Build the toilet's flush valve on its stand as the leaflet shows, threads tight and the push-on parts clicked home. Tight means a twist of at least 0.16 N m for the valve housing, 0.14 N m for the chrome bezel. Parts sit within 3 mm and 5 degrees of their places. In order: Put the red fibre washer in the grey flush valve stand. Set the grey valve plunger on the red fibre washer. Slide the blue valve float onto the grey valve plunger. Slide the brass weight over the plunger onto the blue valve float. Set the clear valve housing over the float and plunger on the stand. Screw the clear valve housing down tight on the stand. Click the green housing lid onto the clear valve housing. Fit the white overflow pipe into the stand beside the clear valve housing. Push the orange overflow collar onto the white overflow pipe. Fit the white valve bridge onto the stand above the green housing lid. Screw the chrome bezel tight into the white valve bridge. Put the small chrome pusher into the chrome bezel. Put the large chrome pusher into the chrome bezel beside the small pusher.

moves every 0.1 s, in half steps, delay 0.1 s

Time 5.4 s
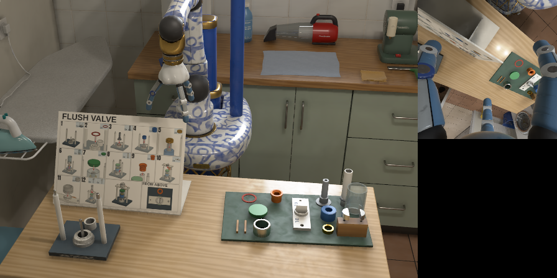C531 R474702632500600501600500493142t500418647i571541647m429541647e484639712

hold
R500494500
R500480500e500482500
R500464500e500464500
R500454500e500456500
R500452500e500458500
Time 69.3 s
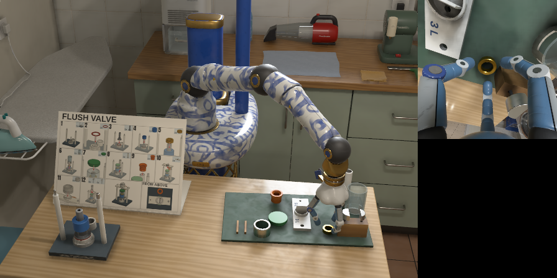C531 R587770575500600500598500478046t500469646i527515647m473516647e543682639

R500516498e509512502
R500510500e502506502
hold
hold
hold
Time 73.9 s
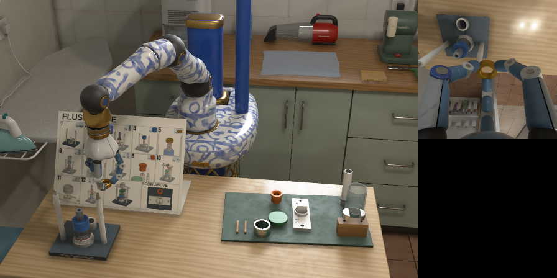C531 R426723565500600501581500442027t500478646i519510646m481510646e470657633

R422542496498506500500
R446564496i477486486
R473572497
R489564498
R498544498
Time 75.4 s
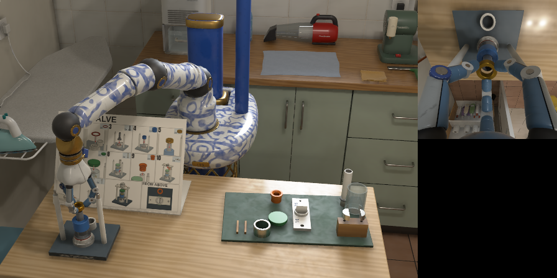C531 R408743564499600501579501438028t500477646i518510645m481509646e457672628

R500514500e505508493
R500522500
R500528500
R500528500
R500520500
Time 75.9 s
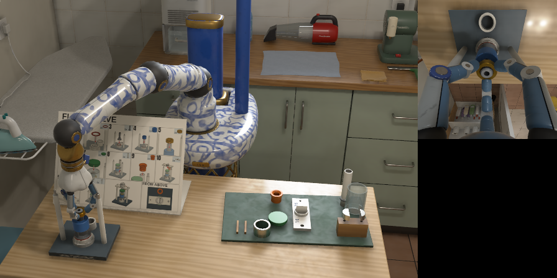C531 R408747564500600501578501438028t500477646i518510645m481509646e458674626

R500514500
hold
hold
Rt500518492i483489491m519487489
Rt500517493i484489492m518488490
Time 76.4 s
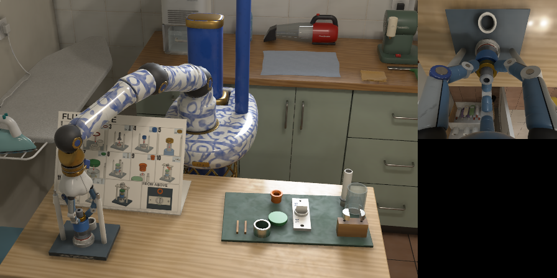C531 R408751563499600501579501438027t500477646i518510645m481509646e458675626

R500502502t500514494i487491493m515490492
Rt500504498i495497498m505496498
R500504500t500499500i500500499m499500500
Rt500499500i501501500m499500500
R500502500t500498500i501501500m498500500
R500486500t500498500i502501500m498501500
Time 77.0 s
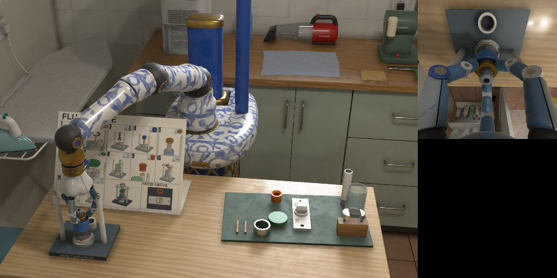C531 R408751564499600501579501438031t500475646i520511646m480511646e458674626

R500464500t500495500i505503500m493504500
R500436502t500495500m494504500
R507416503t500497500
R521410502i502502501
R538414505t500499500i502502501m499502500
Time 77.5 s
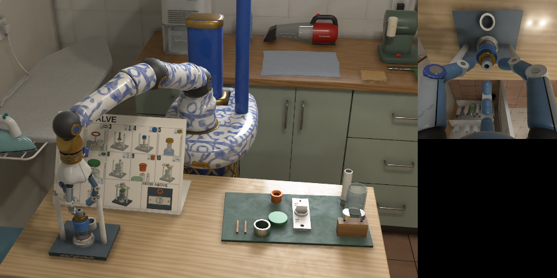C531 R409739564499600501578501438043t500470646i525514646m474514646e458671628

R563432511
R584456513t500498500i502501500m499501500
R598480514e573440523
R604498513i502501500m499501500e574448525
R607506515t500499500e566456528
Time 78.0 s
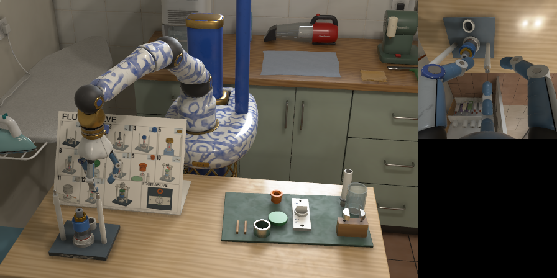C531 R427724566499600501579501438048t500468646i527516646m473516646e472655634

R607510515t500499500i502501500m498501500e560462529
R605510515t500499500e556468528
R605510515t500498500
R607510515500502498500
R607508515i501501500m499501500
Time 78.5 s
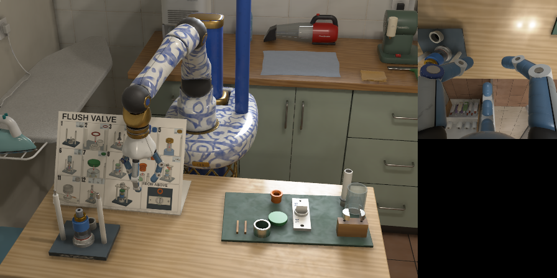C531 R456727570499600501579502438052t500466646i529517647m471517646e489645642

R607508515
R607510515t500499500i502501500m498501500
R607510515502500498500
R607510515t500498500
R607510515e542496517
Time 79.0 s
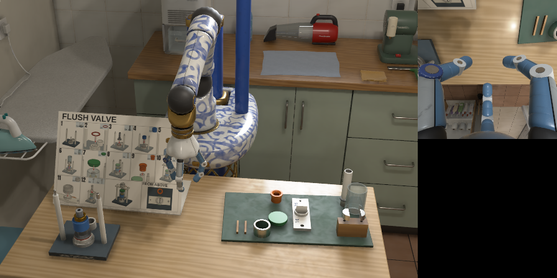C531 R485729574499600500578501438056t500465646i531518647m469518646e499640650

R607510515i501501500m499501500e542498517
R607510517t500499500e537502513
R607510515500500498500t500499500i502501500m499501500e537504511
R608508514t500499500
R607510515t500498500m498501500
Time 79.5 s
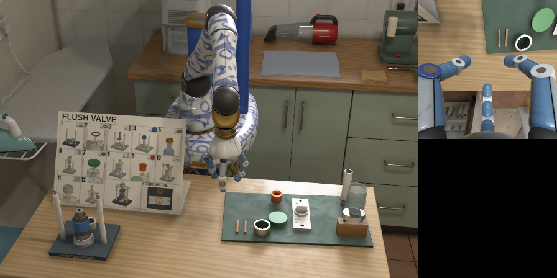C531 R514732578499600501578501438059t500463646i532519647m468519646e510640654

R605510517
R607510517i501501500
R607510517t500499500
R607510515t500499500i502501500m499501500
R607510515t500499500
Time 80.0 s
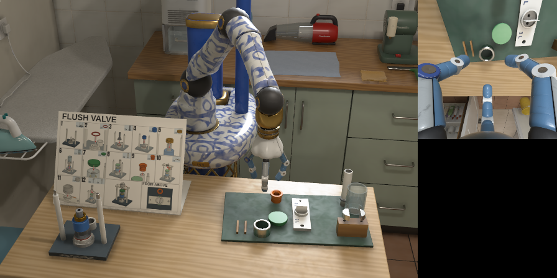C531 R540735582499600501578501438062t500461646i534520647m466520646e521643655

R607510517t500498500m498501500e549530501
R607510517e551532503
R607510517i501501500e549536499
R605510515e546542495
R605510517t500499500i502501500m499501500e548548495
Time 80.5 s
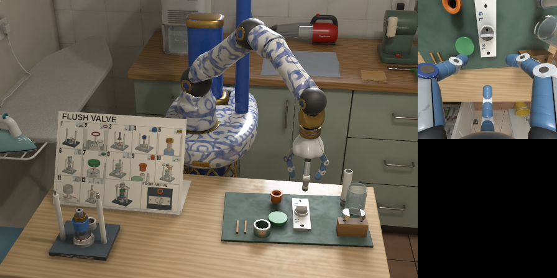C531 R572738586499600501578501437066t500459646i535520647m465521646e534652654

R607510517e548556493
R607512517t500498500m498501500e545566490
R601512516e544576488
R590512514
R561518509499500496500
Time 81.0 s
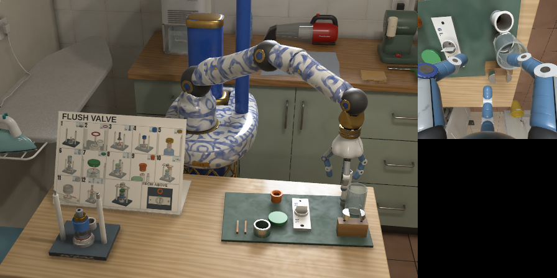C531 R600741591499600501578501437070t500457646i537521647m463522646e548670651

R531524504
R511514502
R504504499
hold
hold
